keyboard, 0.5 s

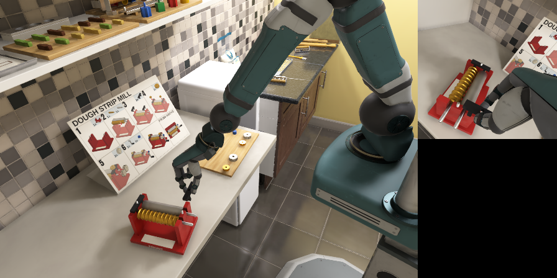R -101 567 544, -1 96 -29, -92 11 37, 2, tips 15 34 124, 16 57 126, 7 45 63. Base. Camera 1585, -5 59 81, 100 8 0

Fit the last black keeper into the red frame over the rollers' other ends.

> a17 f15 s30 q4 l1 x2
